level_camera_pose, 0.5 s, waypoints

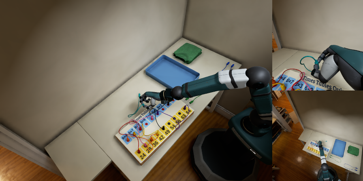R -30 912 578, -57 75 -34, -63 -13 76, 2, tips 19 35 107, 18 58 108, 6 45 62. Base. Camera 1098, -6 79 61, 100 8 0
R493728395443575466437487576002t500500500i500500500m500500500 B500500500

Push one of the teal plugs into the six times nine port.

R491744386436563456443500582001t501509495i502491495
